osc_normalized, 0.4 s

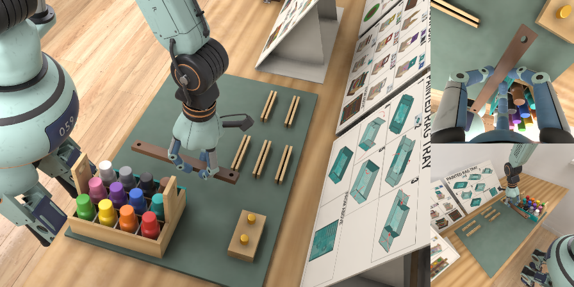R 414 -103 93, -2 1 -100, -17 -99 0, 26, tips 0 -25 146, 15 11 144, -15 11 145. Base. Camera 601 -722 821, -17 68 -72, 97 26 2

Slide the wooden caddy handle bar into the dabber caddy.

[0.300, -0.245, 0.331, 0.037, 0.114, -0.011, 0.85, 0.000, 0.000, 0.000, 0.000, 0.000, 0.000, 0.000, 0.000, 0.000, 0.000, 0.000, 0.000]
